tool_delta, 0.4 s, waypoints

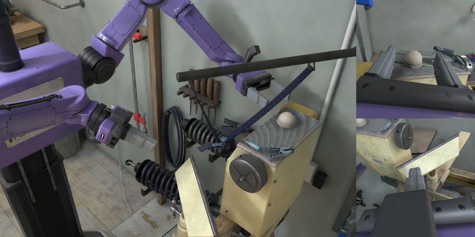R -68 535 622, 88 41 -23, -25 0 -97, 0. L 273 512 794, 50 5 -86, -86 0 -50, 72. Camera 1739, 0 59 81, 100 0 0

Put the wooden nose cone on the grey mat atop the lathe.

R500500500500500500501 L505500489
